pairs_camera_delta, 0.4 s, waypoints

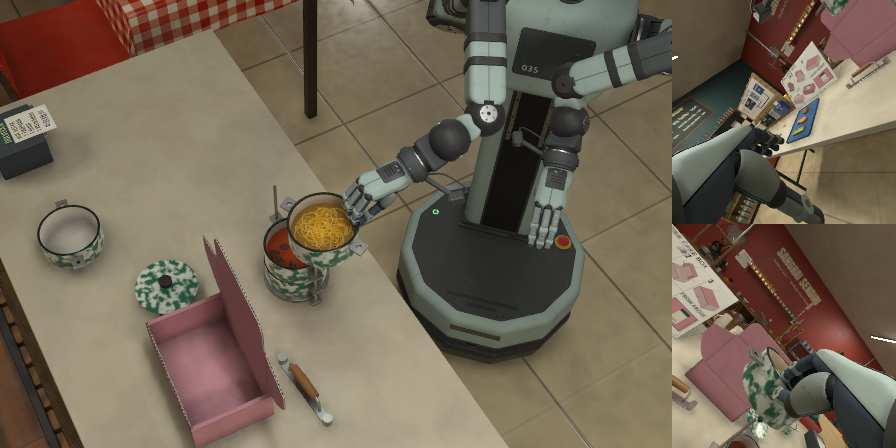R 39 -7 1556, -45 69 57, -77 2 -64, 0, tips 15 37 102, 17 48 104, 3 44 104, -10 46 101. L 365 8 1674, -11 82 56, 25 -52 82, 81, tips 13 10 103, 18 -89 104, 3 -89 105, -11 -90 102. Base. Camera 1574, 2 -57 -82

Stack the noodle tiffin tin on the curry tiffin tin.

R: position x=-36 y=-36 z=+33 rotation rx=-0.1 ry=+9.6 rz=+14.2 thumb thumb_x=+3 thumb_y=+37 thumb_z=-28 index index_x=-1 index_y=-27 index_z=-16 middle middle_x=+1 middle_y=-15 middle_z=-9 ring ring_x=+1 ring_y=-5 ring_z=-2 | L: position x=+0 y=+0 z=+0 | base forward=+0 left=+0 turn_left=+0.0
